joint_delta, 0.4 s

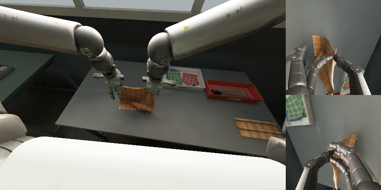R joints 124 11 -113 122 -65 4 20, 460 -24 1006, 29 -1 -96, -96 4 -29, 0, tips 0 -8 145, 23 -1 145, 0 9 148, -23 -4 145. L joints 123 41 -116 132 -69 -1 -4, 469 174 1004, 29 -2 -96, 96 -4 29, 0, tips 0 8 145, 23 -77 145, 0 -8 147, -23 -78 145. Torso joints 728. Base. Head 5 56. Camera 125 7 1442, 55 5 -83, 9 -100 0

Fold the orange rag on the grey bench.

R437501464410520487412501t500508496i500500500m500491497r500500500 L429477491397520484423501t500489495i500500500m500516493r500500500 B500500500
